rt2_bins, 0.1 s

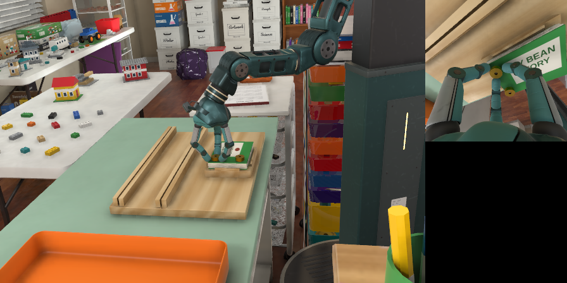R -30 467 841, 0 0 -100, 8 -100 0, 28, tips 0 -22 152, 19 11 153, -19 11 152. Base. Camera -1093 686 1340, 90 -18 -39, -23 -97 -8

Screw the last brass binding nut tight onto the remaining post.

0 128 128 127 128 128 128 218 128 132 128 125 126 128 131 126 128 128 128 128
